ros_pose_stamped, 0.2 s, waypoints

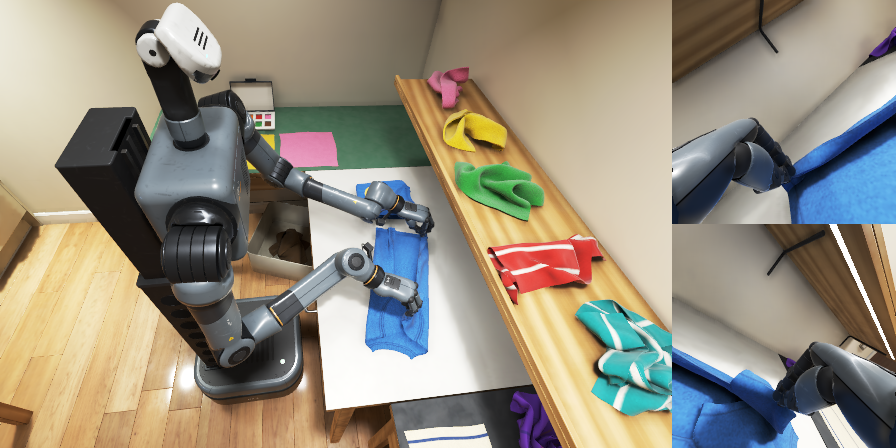R 542 -205 891, 38 -22 -90, 79 -44 44, 0, tips 13 44 123, 23 44 123, 6 55 127, -13 48 121. L 678 68 849, 40 -14 -91, -86 30 -42, 0, tips 13 -43 123, 23 -45 123, 6 -56 126, -13 -48 121. Base. Camera 240 -573 1721, 13 63 -77, 99 -14 5
right_pose: {position: {x: 0.5416, y: -0.2051, z: 0.8915}, orientation: {x: 0.841, y: 0.493, z: 0.111, w: 0.194}}
right_gripper: {position: 0.0000}
right_thumb: {thumb_x: 0.0125, thumb_y: 0.0442, thumb_z: 0.1232}
right_index: {index_x: 0.0232, index_y: 0.0437, index_z: 0.1225}
right_middle: {middle_x: 0.0056, middle_y: 0.0545, middle_z: 0.1266}
right_ring: {ring_x: -0.0126, ring_y: 0.0478, ring_z: 0.1213}
left_pose: {position: {x: 0.6781, y: 0.0679, z: 0.8492}, orientation: {x: -0.567, y: 0.795, z: -0.177, w: 0.127}}
left_gripper: {position: 0.0000}
left_thumb: {thumb_x: 0.0128, thumb_y: -0.0435, thumb_z: 0.1230}
left_index: {index_x: 0.0233, index_y: -0.0447, index_z: 0.1229}
left_middle: {middle_x: 0.0056, middle_y: -0.0559, middle_z: 0.1265}
left_ring: {ring_x: -0.0126, ring_y: -0.0479, ring_z: 0.1213}
base: {forward: 0.0000, left: 0.0000, turn_left: 0.000}

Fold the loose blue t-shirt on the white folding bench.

right_pose: {position: {x: 0.5246, y: -0.1982, z: 0.8805}, orientation: {x: 0.852, y: 0.464, z: 0.116, w: 0.213}}
right_thumb: {thumb_x: 0.0232, thumb_y: 0.0818, thumb_z: 0.1019}
right_index: {index_x: 0.0218, index_y: 0.0262, index_z: 0.1130}
right_middle: {middle_x: 0.0056, middle_y: 0.0388, middle_z: 0.1184}
right_ring: {ring_x: -0.0131, ring_y: 0.0484, ring_z: 0.1211}
left_pose: {position: {x: 0.6721, y: 0.0694, z: 0.8453}, orientation: {x: -0.563, y: 0.791, z: -0.194, w: 0.140}}
left_thumb: {thumb_x: 0.0231, thumb_y: -0.0802, thumb_z: 0.1018}
left_index: {index_x: 0.0219, index_y: -0.0261, index_z: 0.1124}
left_middle: {middle_x: 0.0056, middle_y: -0.0395, middle_z: 0.1183}
left_ring: {ring_x: -0.0122, ring_y: -0.0479, ring_z: 0.1213}
